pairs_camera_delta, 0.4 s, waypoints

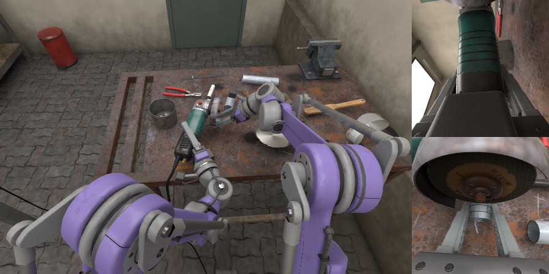R 41 -60 845, -68 28 68, 28 -76 59, 35. L -68 -17 726, -44 -73 53, -3 60 80, 59. Camera 665, 0 -60 -80

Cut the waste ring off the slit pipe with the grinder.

R: position x=+0 y=+4 z=+6 rotation rx=-0.2 ry=+0.4 rz=-0.4 grip=-35 | L: position x=-1 y=+8 z=+4 rotation rx=+1.0 ry=+0.0 rz=-0.7 grip=-9
